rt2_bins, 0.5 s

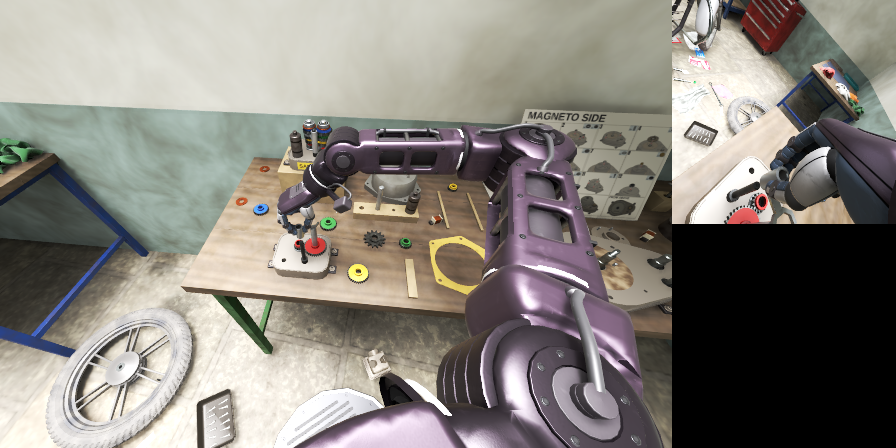R 450 -127 168, 1 -1 -100, 43 90 -1, 10, tips 13 26 104, 20 48 105, 6 49 105, -8 35 47, -18 35 43. Base. Head -29 49. Camera 119 -40 559, 58 -31 -75, -48 -88 0

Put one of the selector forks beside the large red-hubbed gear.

0 128 128 101 128 126 124 255 128 128 128 128 128 128 128 128 128 128 128 128 128 128 128 128 128 128 128 128
